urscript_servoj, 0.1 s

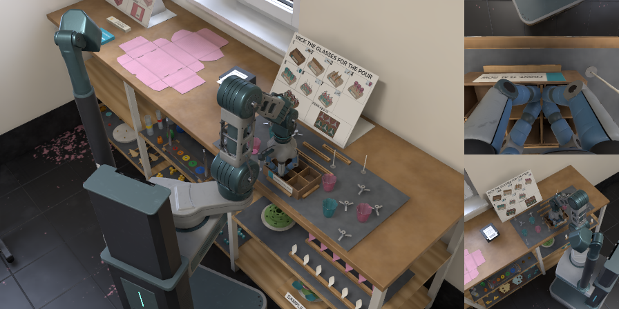R joints 53 -38 -1 142 -2 37 -37, 397 -185 51, 2 2 -100, 92 39 3, 3, tips 0 -12 155, 11 0 156, 0 11 156, -12 0 156. Torso joints 540. Base. Camera -783 -666 1385, 62 35 -70, 46 -89 -4
servoj([0.9280, -0.6714, -0.0144, 2.4858, -0.0351, 0.6525, -0.6380])
rq_move(250)
set_thumb([0.000, -0.012, 0.155])
set_index([0.011, 0.000, 0.156])
set_middle([0.000, 0.011, 0.156])
set_ring([-0.012, 0.000, 0.156])
set_torso([0.540])
set_base([0.000, 0.000, 0.0000])

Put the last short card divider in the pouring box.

servoj([0.9403, -0.6889, -0.0073, 2.4826, -0.0358, 0.6478, -0.6319])
rq_move(255)
set_thumb([0.000, -0.001, 0.149])
set_index([-0.009, 0.000, 0.143])
set_middle([0.000, -0.009, 0.143])
set_ring([0.007, 0.000, 0.143])
set_base([0.000, 0.000, -0.0003])
